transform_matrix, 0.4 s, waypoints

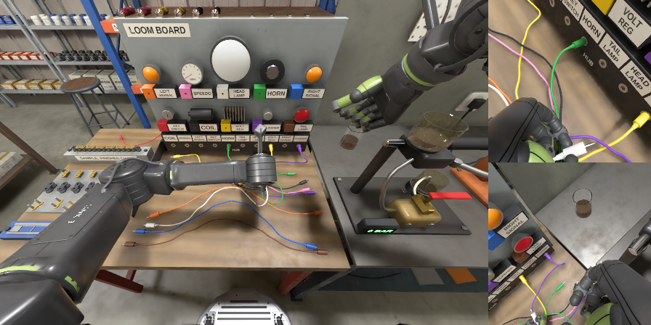R 437 -196 318, 24 68 -69, 44 -71 -55, 11, tips 18 28 106, 17 65 107, 6 44 74, -10 40 66, -21 39 60. L 501 -76 59, 47 -61 -64, -37 -79 49, 1, tips 18 -35 106, 19 -56 108, 6 -45 62, -10 -43 56, -22 -42 51. Base. Head 0 47. Camera 103 -2 530, 68 0 -73, 0 -100 0
right matrix: 0.866 0.438 0.240 0.437 0.170 -0.711 0.682 -0.196 0.469 -0.550 -0.691 0.318; gripper: 0.011; thumb: 0.018 0.028 0.106; index: 0.017 0.065 0.107; middle: 0.006 0.044 0.074; ring: -0.010 0.040 0.066; little: -0.021 0.039 0.060
left matrix: 0.805 -0.366 0.466 0.501 -0.007 -0.792 -0.611 -0.076 0.593 0.489 -0.640 0.059; gripper: 0.001; thumb: 0.018 -0.035 0.106; index: 0.019 -0.056 0.108; middle: 0.006 -0.045 0.062; ring: -0.010 -0.043 0.056; little: -0.022 -0.042 0.051
base: 0.000 0.000 0.000
head: 0.000 0.822

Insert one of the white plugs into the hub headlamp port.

right matrix: 0.867 0.438 0.240 0.437 0.170 -0.711 0.683 -0.196 0.469 -0.551 -0.690 0.318
left matrix: 0.771 -0.008 0.637 0.571 0.406 -0.764 -0.501 -0.063 0.491 0.645 -0.585 0.038; gripper: 0.000; thumb: 0.019 -0.042 0.103; index: 0.020 -0.050 0.104; middle: 0.006 -0.045 0.063; ring: -0.010 -0.043 0.055; little: -0.021 -0.042 0.051
head: 0.002 0.821
